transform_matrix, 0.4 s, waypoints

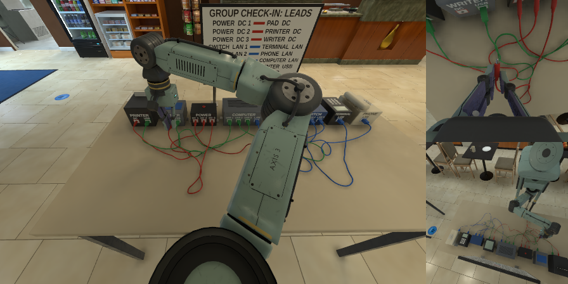R 684 158 932, 2 -1 -100, -16 -99 1, 9. Base. Head 0 46. Camera 237 0 1295, 70 0 -72, 0 -100 0
matrix: 0.987 -0.158 0.022 0.684 -0.158 -0.987 -0.012 0.158 0.024 0.009 -1.000 0.932; gripper: 0.009
base: 0.000 0.000 0.000
head: -0.001 0.801

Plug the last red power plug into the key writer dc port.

matrix: 0.999 0.015 0.031 0.742 0.015 -1.000 0.004 0.216 0.031 -0.003 -1.000 0.859; gripper: 0.000
head: 0.001 0.801
